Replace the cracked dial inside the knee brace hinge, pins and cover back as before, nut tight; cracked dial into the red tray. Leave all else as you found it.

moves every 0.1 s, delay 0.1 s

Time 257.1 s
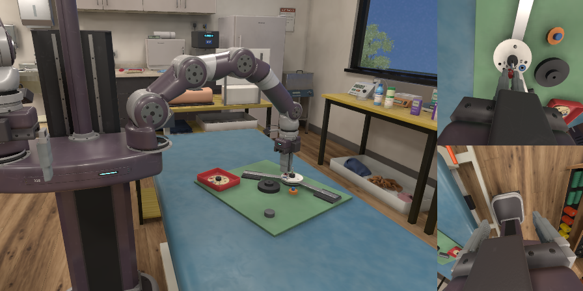C519 R407560378500600499405500470094e368470426 L561617521500600500426500433011e513515497

L499505500
L500503499
hold
hold
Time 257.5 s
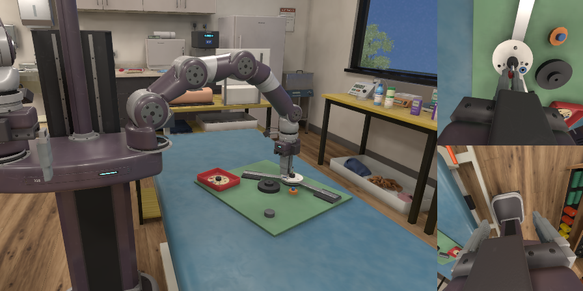C519 R407560378500600499405500470094e368470426 L561619521500600500426500433011e513516497

hold
L499499500500500500510
L499499500500500500509
hold
hold
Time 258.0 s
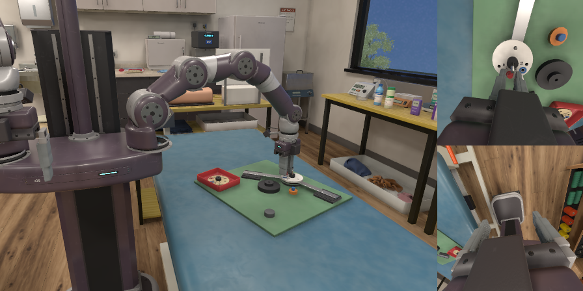C519 R407560378500600499405500470094e368470426 L561619521500600500426500433020e513517497

L499496500
L499491499
L499481498
L499470497500499500500
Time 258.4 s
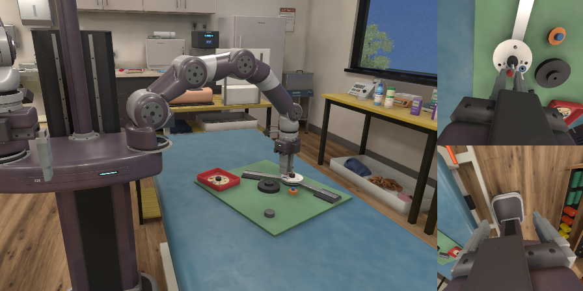C519 R407560378500600499405500470094e368470426 L561617520500600500426500433020e513515497

L499469487500493500500
L500478470500483500500
L500489456500475500503
L501496450499471500500
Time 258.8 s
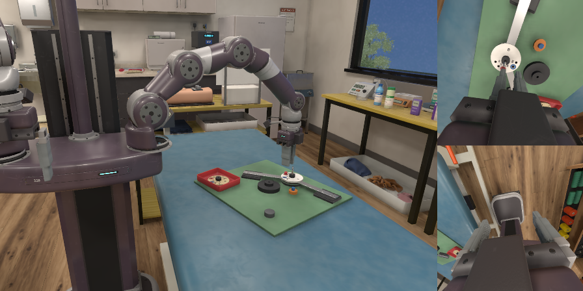C519 R407560378500600499405500470094e368470426 L561607512500600501437501422020e510507492

L500502453499471501500
L500510460499471501500
L499515472499475500500
L499515486499483500500
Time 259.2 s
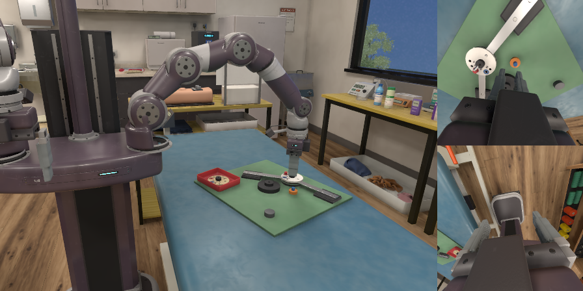C519 R407560378500600499405500470094e368470426 L562609494499600501474500403023e511504482

L500509496499491500500
L500504500
hold
hold
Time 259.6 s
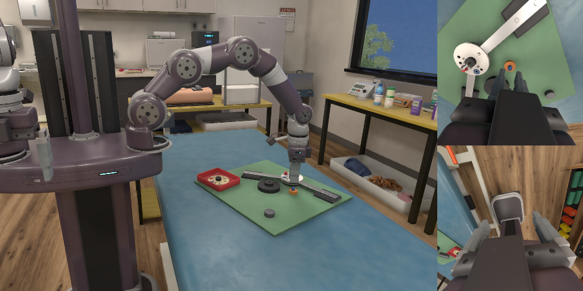C519 R407560378500600499405500470094e368470426 L562613492499600500486500401023e513507480

hold
L499503500
L499508500
L499514500
L499517500
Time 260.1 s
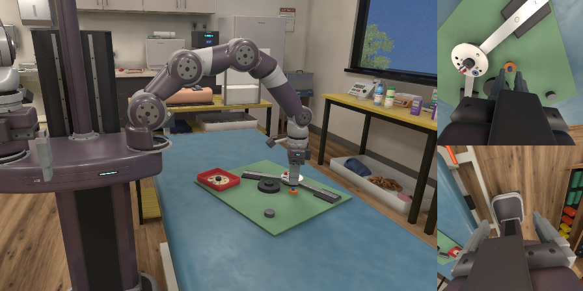C519 R407560378500600499405500470094e368470426 L562615492500600500486500401023e513508481

L499515500
L500509500
L499504500
hold
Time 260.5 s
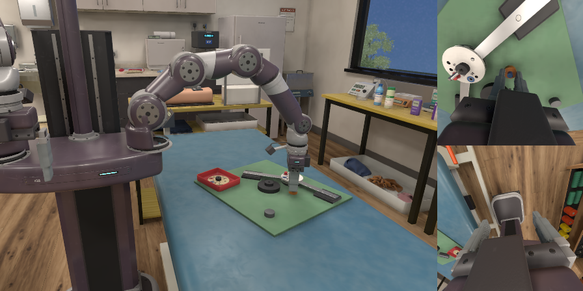C519 R407560378500600499405500470094e368470426 L562621492499600500486500401023e515512481

hold
L499498500500500499485
hold
hold
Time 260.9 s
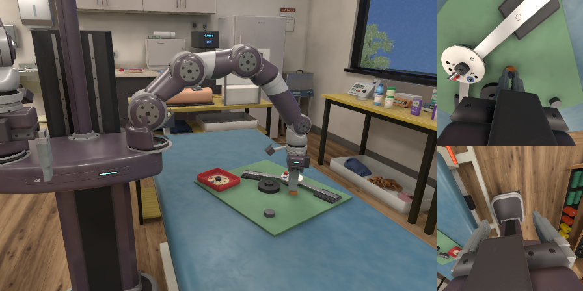C519 R407560378500600499405500470094e368470426 L562621492500600500486500401010e515512481

hold
L500499500500500500497
hold
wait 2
L499493500
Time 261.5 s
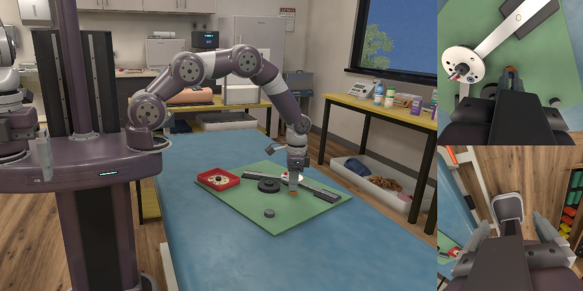C519 R407560378500600499405500470094e368470426 L562621492500600500486500401010e515512481

L499486499
L499477499
L499470501500499500500
L497467508500493500500
